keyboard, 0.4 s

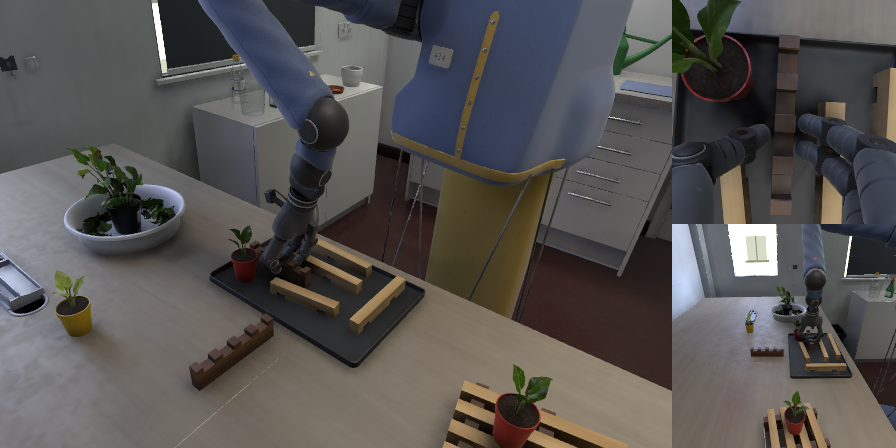R -89 584 821, -22 95 21, 61 -4 79, 27, tips 0 -26 176, 15 24 178, -15 24 178. Camera 626, 2 51 86, 100 -4 0

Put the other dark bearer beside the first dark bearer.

> a1 w1 x7 thumb 0 3 0 index 0 -4 0 middle 0 -3 0
